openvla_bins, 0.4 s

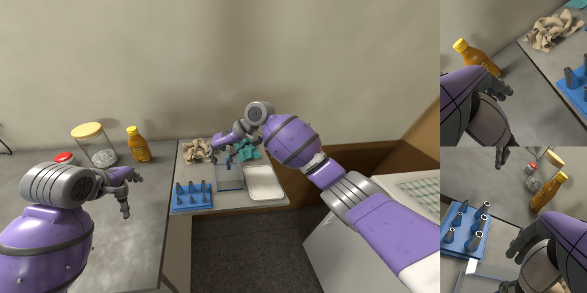R 6 52 585, -1 76 65, -98 -13 14, 33, tips 15 23 124, 24 71 126, 6 70 126, -10 40 66. L -257 143 475, 1 76 65, 10 65 -76, 96, tips 15 12 123, 21 -106 124, 4 -106 125, -13 -107 122. Base. Head -6 40. Camera 1431, 0 -76 -64

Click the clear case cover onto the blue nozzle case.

143 123 142 128 92 96 89 128 128 128 128 128 128 128 129 128 128 128 128 128 128 128 128 128 128 255 128 128 128 128 128 128 128 128 128 128 128 128 128 128 128 128 128
